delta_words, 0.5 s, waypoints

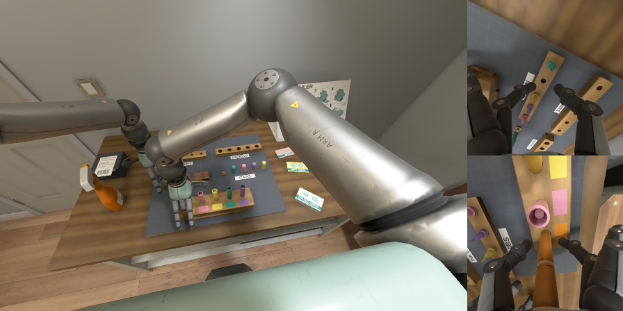R -182 619 280, -1 100 0, 12 0 -99, 44, tips 0 -32 145, 23 100 131, 0 30 147, -23 100 132. L -316 606 400, 3 100 -5, -50 6 86, 29, tips 0 24 145, 23 -102 129, 0 -23 147, -23 -101 131. Base. Camera 712, 0 78 63, 100 0 0

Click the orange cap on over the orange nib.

R up 50 tipaway 0 close 18t500510501i500502498m500490500r500504496 L away 2 tipnear 1 open 1t500501500i500500500m500500499r500498498 B500500500
